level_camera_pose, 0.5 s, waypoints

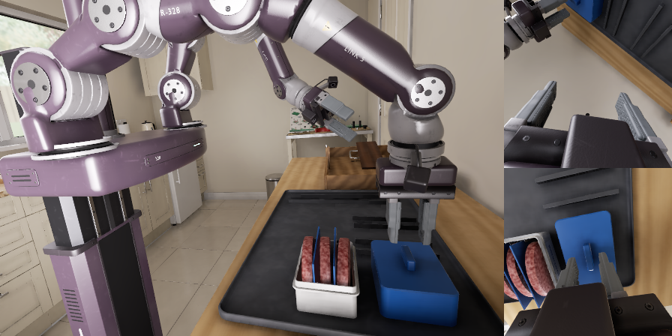R 231 223 400, 3 99 12, 95 0 -30, 34. L 228 69 665, 55 51 -66, 34 59 73, 94. Base. Camera 330, -2 22 97, 100 10 0
R558556350503599512595500470034 L557517416555551434534559573094 B500500500

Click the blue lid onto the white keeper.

R558565350503599512595500470034
